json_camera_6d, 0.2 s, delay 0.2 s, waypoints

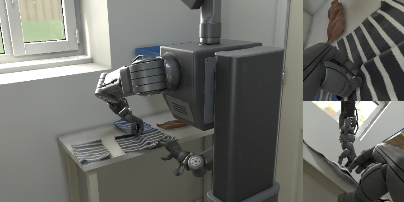R 41 223 1435, -57 28 77, -35 -93 9, 46, tips 13 11 105, 18 69 105, 3 69 105, -11 67 102, -23 68 92. L -68 167 1574, 3 96 29, -77 21 -61, 1, tips 14 -36 102, 17 -49 105, 4 -49 105, -11 -46 102, -23 -47 92. Base. Camera 1420, -3 -96 -29
{"right": {"position": [0.041, 0.223, 1.435], "rotation": [-0.742, 0.214, -0.635, -0.345, -0.934, 0.089], "gripper": 0.046, "thumb": [0.013, 0.011, 0.105], "index": [0.018, 0.069, 0.105], "middle": [0.003, 0.069, 0.105], "ring": [-0.011, 0.067, 0.102], "little": [-0.023, 0.068, 0.092]}, "left": {"position": [-0.068, 0.167, 1.574], "rotation": [0.640, 0.201, -0.742, -0.768, 0.207, -0.607], "gripper": 0.001, "thumb": [0.014, -0.036, 0.102], "index": [0.017, -0.049, 0.105], "middle": [0.004, -0.049, 0.105], "ring": [-0.011, -0.046, 0.102], "little": [-0.023, -0.047, 0.092]}, "base": [0.000, 0.000, 0.000]}

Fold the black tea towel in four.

{"right": {"position": [0.029, 0.213, 1.452], "rotation": [-0.743, 0.215, -0.634, -0.347, -0.933, 0.090], "gripper": 0.034, "thumb": [0.013, 0.017, 0.105], "index": [0.018, 0.061, 0.105], "middle": [0.003, 0.062, 0.105], "ring": [-0.011, 0.062, 0.102], "little": [-0.023, 0.065, 0.092]}, "left": {"position": [-0.069, 0.170, 1.575], "rotation": [0.642, 0.202, -0.740, -0.767, 0.202, -0.610], "gripper": 0.000, "thumb": [0.014, -0.048, 0.097], "index": [0.017, -0.040, 0.101], "middle": [0.004, -0.045, 0.103], "ring": [-0.011, -0.045, 0.102], "little": [-0.023, -0.048, 0.092]}, "base": [0.000, 0.000, 0.000]}
